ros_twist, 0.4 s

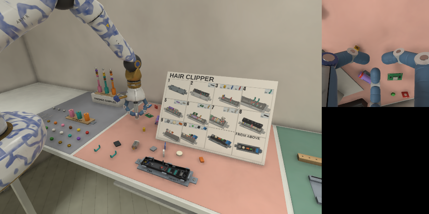R 544 -169 62, -1 0 -100, 83 55 -1, 24, tips 0 -19 133, 17 10 133, -17 10 133. Base. Camera -67 -596 467, 81 40 -44, 43 -90 -2

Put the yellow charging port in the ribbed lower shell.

twist: {linear: {x: -0.017, y: -0.091, z: -0.008}, angular: {x: -0.01, y: -0.01, z: -1.25}}
gripper: {position: 0.017}
thumb: {thumb_x: 0.000, thumb_y: 0.005, thumb_z: -0.003}
index: {index_x: -0.005, index_y: -0.003, index_z: -0.002}
middle: {middle_x: 0.005, middle_y: -0.003, middle_z: -0.003}
cmd_vel: {linear: {x: 0.000, y: 0.000}, angular: {z: 0.000}}
